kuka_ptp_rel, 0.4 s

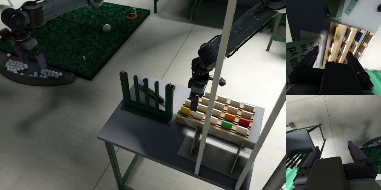R joints 16 5 18 84 -1 -100 -19, 501 -405 357, 0 0 -100, 0 -100 0, 94. L joints 50 45 -117 92 -33 -29 38, 274 275 170, 0 0 -100, -100 0 0, 94. Torso joints 786. Base. Camera 1054 428 1022, -61 -34 -72, -43 90 -6

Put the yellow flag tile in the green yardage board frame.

L: PTP_REL {A1 -2.44, A2 -5.75, A3 0.75, A4 -4.41, A5 -0.06, A6 -0.76, A7 0.21}
L: GRIP(54.0)
SET_base({forward 0.3, left 0.0, turn_left 0.00})
